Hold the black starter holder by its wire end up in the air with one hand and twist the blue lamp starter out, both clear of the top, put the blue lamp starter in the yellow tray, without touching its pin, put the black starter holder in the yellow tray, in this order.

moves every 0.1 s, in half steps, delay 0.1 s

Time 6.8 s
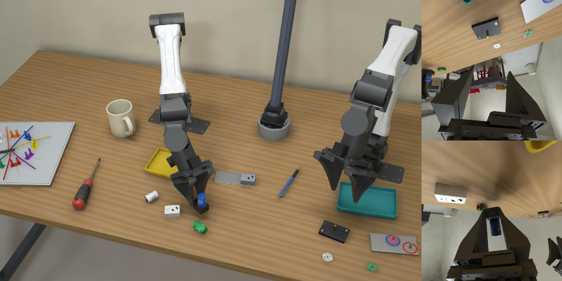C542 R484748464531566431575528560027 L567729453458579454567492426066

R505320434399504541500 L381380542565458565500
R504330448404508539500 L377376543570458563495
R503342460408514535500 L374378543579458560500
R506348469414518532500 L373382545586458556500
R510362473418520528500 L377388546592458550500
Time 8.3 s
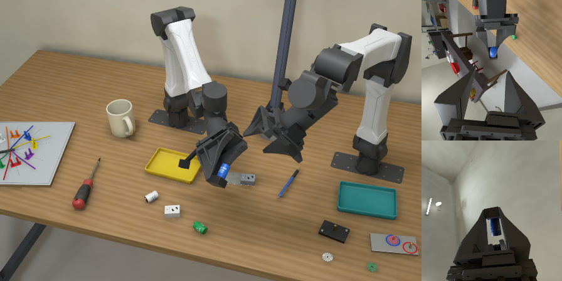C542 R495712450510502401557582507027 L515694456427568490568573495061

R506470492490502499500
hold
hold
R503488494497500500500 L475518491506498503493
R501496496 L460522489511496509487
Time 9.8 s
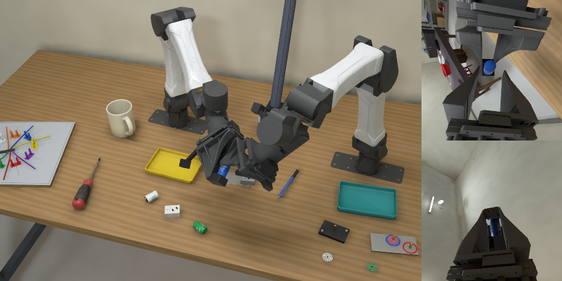C542 R495710450509500400557582505027 L502707453426567495567574507046

hold
L484512499500502500500
L482508493496500499495
R501496496 L473506490492502500500
L469504489490502501490
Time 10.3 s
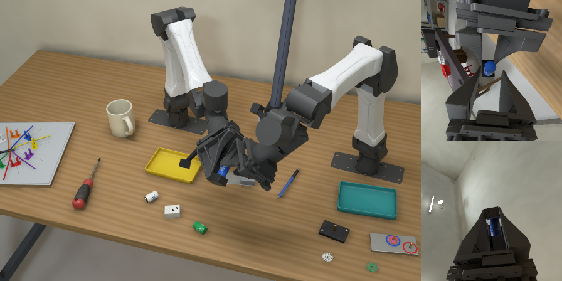C542 R495710450509500400557582505027 L502708453427568496567574507041

L468502487
L472498486492500503469
hold
L482500487494500503500
hold
R501498496 L486498489
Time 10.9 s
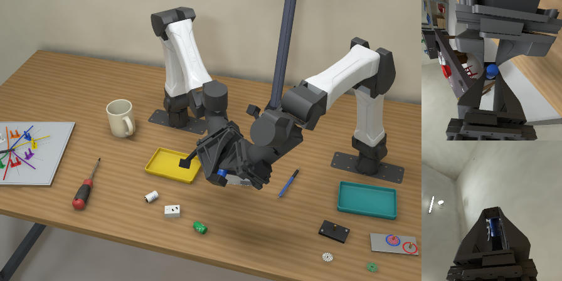C542 R495711450509500400557582505027 L500708453426568495567574505020

R503508497497502494500 L490494493500496508500
R501518499496506490500 L496490496504492516500
R503522497493508484500 L500486503510486527500
R501524496489512477500 L504484510517482537500
R501518496485514470500 L507472518521478544500
R494508494480518466500 L504458524522478551500
R486502494478522463500 L501450527522480554500
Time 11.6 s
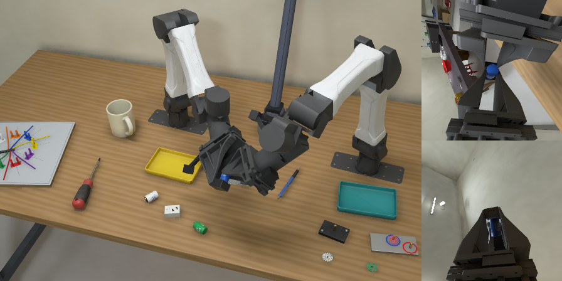C542 R497714449508496400563577502027 L502711452419558490556581518020

R480500494478524466500 L497448531522484554500
R480502494480522469500 L497452534522490548500
R477504494485522473500 L496456538521496541500
R477506497487520479500 L496458538520500537500
R477510497492518483500 L496460541517504531500
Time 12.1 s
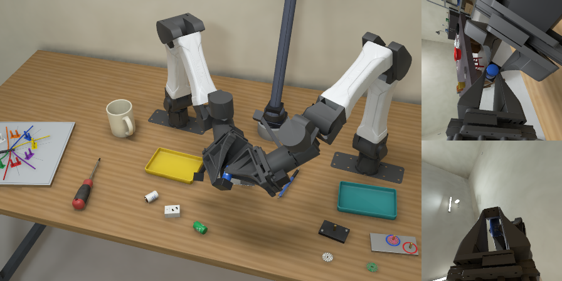C542 R498713448502486401573567492027 L503708452412543483538588528020

R479516498496518487500 L498462541517506528500
R479522501497518489500 L501464541517506526500
R477526503 L504464538517508523500
R477528503500516492500 L507462535515508521500
R482520504 L508456517510504518500
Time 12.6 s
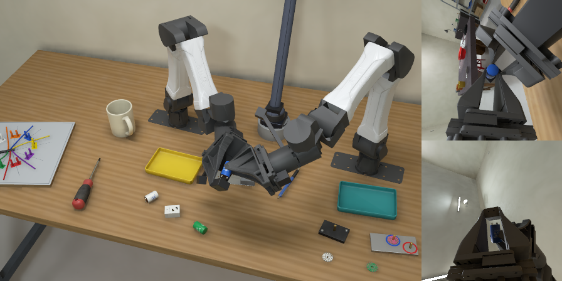C542 R496715448495484401576563486027 L503706455408535485528589535020

R484514507 L508454503
R486514508496506493500 L511452497
R489518508 L511454497501502510500
R490518507 L511454494
hold
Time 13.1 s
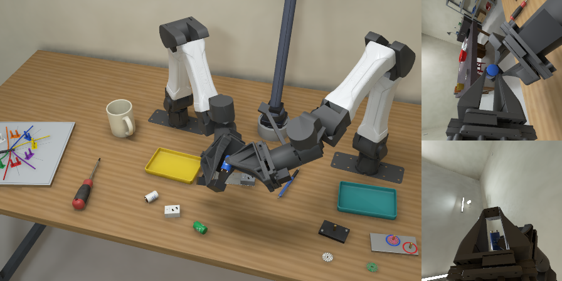C542 R495716449493483402577561483027 L504704454407533486526589538020

hold
hold
R487536524513504490500 L523490514487506496500
R477558548526506483500 L537514523475510486500
R460578582540510469500 L537526537452518474500
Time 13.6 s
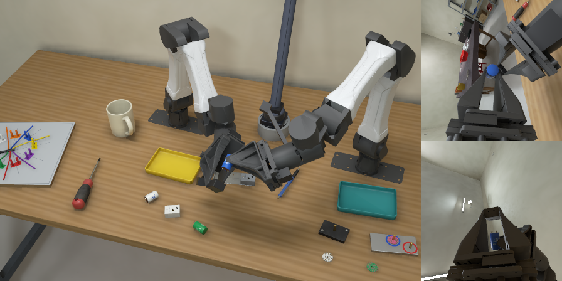C542 R495717450492484402578560484027 L504703454407533486526590536020

R437584613550516459500 L529538550432526466500
R422570634550522451500 L508558562422534459500
R412568644550526448500 L488574571418540454500
R406576650551528452500 L474576576420548453500
R405590651554530455500 L467568572420550456500
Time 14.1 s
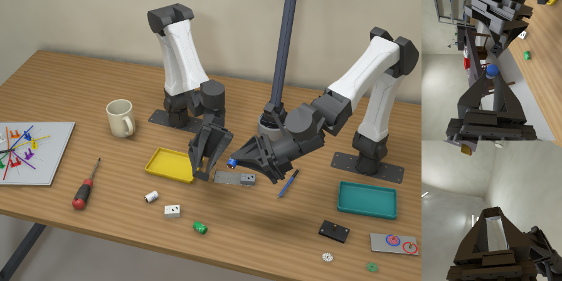C542 R485722468485505401590542489027 L505710465411544489544590499020

R407600651557530458500 L467564564420552459500
R409600650558532459500 L469566559422552459500
R416592645558532456500 L471570559422552459500
R422580643558536454500 L473568558421556460500
R424574645558542451500 L473564558420558461500
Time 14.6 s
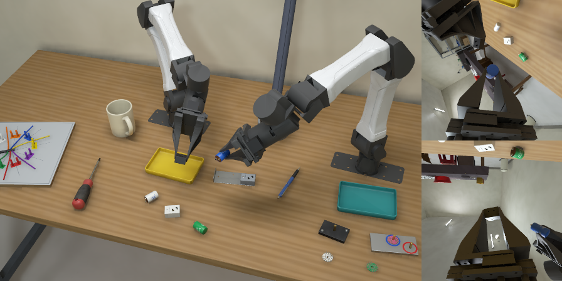C542 R470731490475533409596519480027 L498719479418557495551569449020

R426564647558550448500 L470562558418562463500
R427552648553562448500 L467562561418564466500
R424544648548572449500 L463564562420566467500
R424542643543582452500 L462566563422566470500
R423536633536588456500 L460564562425566470500
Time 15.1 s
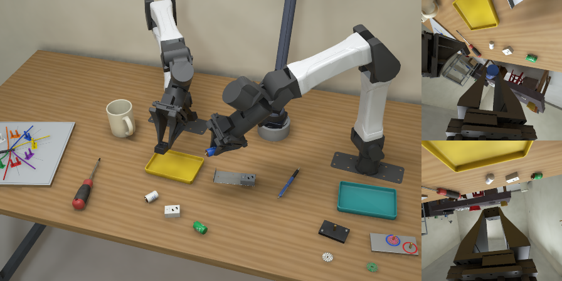C542 R458737508462557428590504456027 L492727490426567498537538415020

R425528620526594463500 L459560561429564474500
R425520606516594470500 L454554559435560480500
R432522593511588480500 L445546561445552490500
R439526583509576489500 L438546562456544498500
R452526568509558494500 L436560555469534500500
